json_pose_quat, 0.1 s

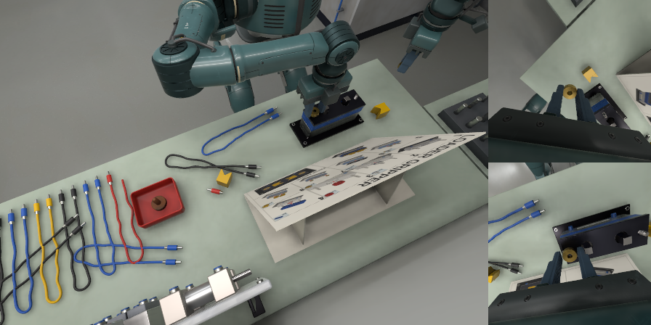R 394 -67 114, 0 1 -100, 5 100 1, 30. L 384 206 148, 0 0 -100, 59 -81 0, 24. Base. Camera 693 -379 667, -39 13 -91, 40 92 -4
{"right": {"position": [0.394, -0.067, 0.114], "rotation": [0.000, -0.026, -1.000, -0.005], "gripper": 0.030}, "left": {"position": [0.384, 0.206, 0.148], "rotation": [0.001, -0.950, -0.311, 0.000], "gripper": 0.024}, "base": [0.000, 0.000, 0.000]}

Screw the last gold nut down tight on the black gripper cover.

{"right": {"position": [0.395, -0.067, 0.114], "rotation": [-0.003, 0.225, -0.974, -0.002]}, "left": {"position": [0.384, 0.207, 0.147], "gripper": 0.000}}
